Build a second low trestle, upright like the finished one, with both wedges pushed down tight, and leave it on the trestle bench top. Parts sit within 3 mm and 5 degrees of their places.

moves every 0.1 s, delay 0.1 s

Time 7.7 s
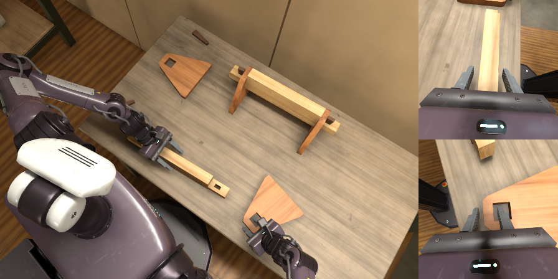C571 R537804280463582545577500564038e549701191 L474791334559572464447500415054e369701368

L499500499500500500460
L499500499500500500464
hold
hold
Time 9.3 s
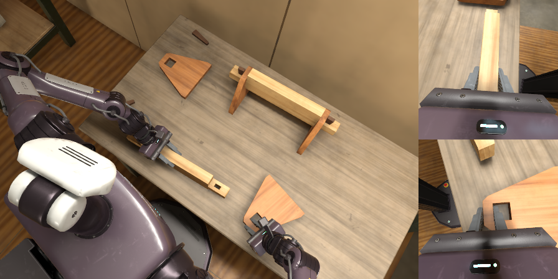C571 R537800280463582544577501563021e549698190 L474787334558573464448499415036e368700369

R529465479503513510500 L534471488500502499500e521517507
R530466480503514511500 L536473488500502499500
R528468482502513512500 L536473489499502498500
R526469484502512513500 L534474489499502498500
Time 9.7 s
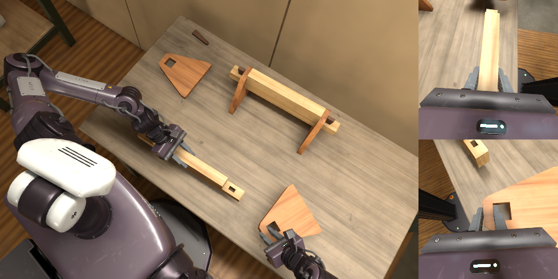C571 R549785272460574553587512548021e548683183 L488776329557573462445500416036e377706371

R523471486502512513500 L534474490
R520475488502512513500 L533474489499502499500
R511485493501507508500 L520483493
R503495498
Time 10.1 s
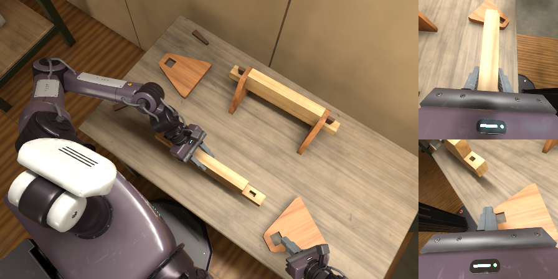C571 R560772266457564563590529532000e546674181 L503766324557572460443499418036e392715374

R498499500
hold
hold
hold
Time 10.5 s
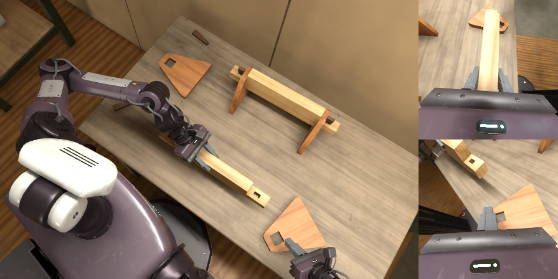C571 R561771265456563564590531531000e546674181 L505764324557572460443499418036e394716374

R496509500502499497538 L511489496
R492519501503497494500 L521482493500501499500
R489528502505496491500 L517491495
R487534503506496489500 L505505498
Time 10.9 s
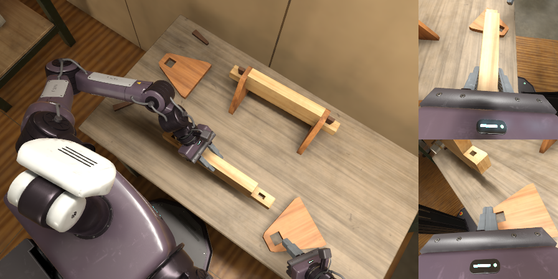C571 R560774265457564564590527533000e546675181 L508762323557572460442500418036e400717374

R485535503506496488500 L498506500500500500500
R485533503506496488500
R488528502505496490500
R492521501503497493500
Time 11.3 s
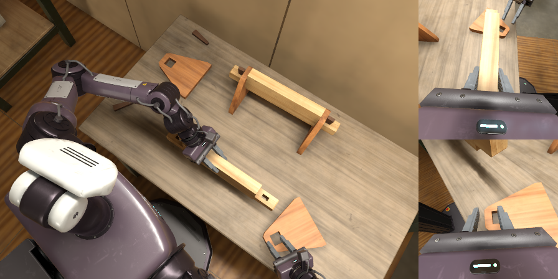C571 R555789267463564567591510540038e547683183 L511763322556572460442500419036e402718374

R496510501
hold
hold
hold
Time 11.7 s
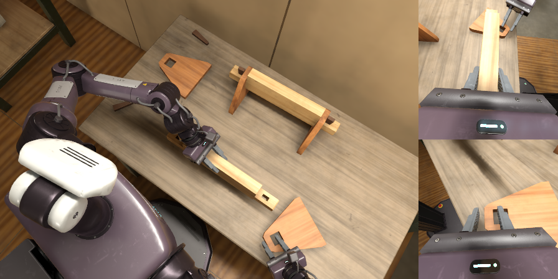C571 R553797267466564569590500544038e547687183 L512763322556572460442500419036e402718374

hold
L498498500
L497497499
hold
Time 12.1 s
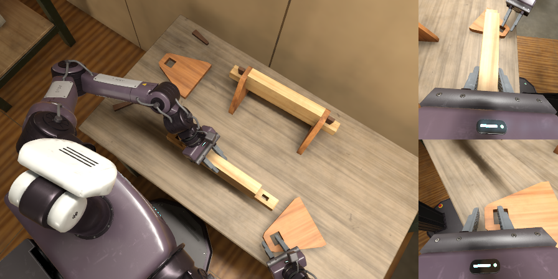C571 R552797267466564569590501544038e547687183 L511763322556572460442500419036e402718374

R498499500
hold
hold
R498512500
R498522500501500499462
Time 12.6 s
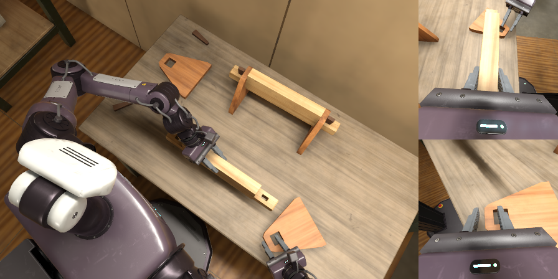C571 R552797267466564569590501544038e547687183 L511763322556572460442500419036e401718374

R498516500
R499505500
hold
hold
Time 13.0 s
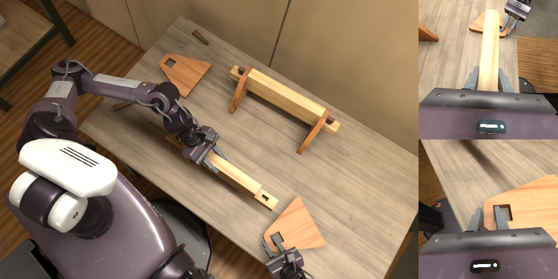C571 R552803267467564569590500544021e547693185 L511763322556572460442500419036e402718374

hold
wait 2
R499492502498501504500
R499484505496503508500
R500479507495505511500
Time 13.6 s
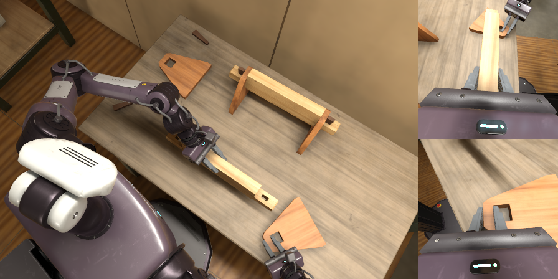C571 R552802268466564569590502543021e547693185 L511763322556572460442500419036e401718374

R500476509495506513500
R501474510495506515500
R502474510495507515500
R504476509495507515500
